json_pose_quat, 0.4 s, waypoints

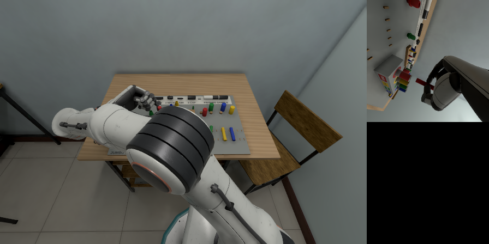R 400 366 981, 20 -96 -20, 98 20 2, 0, tips 25 52 155, 26 81 157, 9 64 89, -14 61 80, -31 59 73. Camera 14 179 1434, 61 16 -78, 26 -97 0
{"arm": {"position": [0.400, 0.366, 0.981], "rotation": [0.493, 0.495, 0.596, -0.396], "gripper": 0.000, "thumb": [0.025, 0.052, 0.155], "index": [0.026, 0.081, 0.157], "middle": [0.009, 0.064, 0.089], "ring": [-0.014, 0.061, 0.080], "little": [-0.031, 0.059, 0.073]}}

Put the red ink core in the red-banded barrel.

{"arm": {"position": [0.395, 0.369, 0.977], "rotation": [0.492, 0.495, 0.598, -0.395], "thumb": [0.026, 0.058, 0.152], "index": [0.027, 0.075, 0.154]}}
